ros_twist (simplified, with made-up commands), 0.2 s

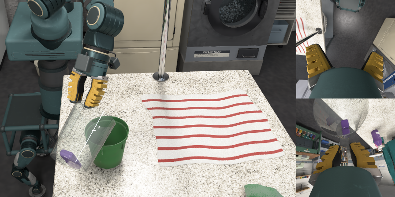R 204 -814 312, -30 -48 -82, 85 -53 0, 18. L 393 -19 460, 0 0 -100, 0 100 0, 87. Camera 239 -1486 848, 14 77 -62, 99 -13 6

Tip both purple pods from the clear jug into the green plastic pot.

right_twist: {linear: {x: 0.000, y: -0.002, z: 0.002}, angular: {x: 0.00, y: 0.00, z: 0.00}}
right_gripper: {position: 0.008}
left_twist: {linear: {x: 0.000, y: 0.000, z: 0.000}, angular: {x: 0.00, y: 0.00, z: 0.00}}
left_gripper: {position: 0.087}
